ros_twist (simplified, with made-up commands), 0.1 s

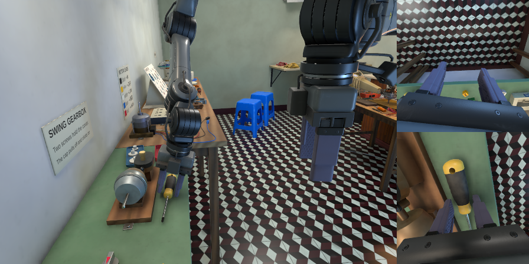R 344 -104 23, 21 -18 -96, -72 63 -28, 38. L 280 260 226, 0 0 -100, 75 67 0, 62. Base. Camera 626 417 409, -57 -75 -35, -78 62 -4

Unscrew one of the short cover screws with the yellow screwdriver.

right_twist: {linear: {x: 0.003, y: -0.002, z: -0.009}, angular: {x: 0.13, y: 0.25, z: 0.00}}
right_gripper: {position: 0.038}
left_twist: {linear: {x: 0.000, y: 0.000, z: 0.000}, angular: {x: 0.00, y: 0.00, z: 0.00}}
left_gripper: {position: 0.062}
cmd_vel: {linear: {x: 0.000, y: 0.000}, angular: {z: 0.00}}
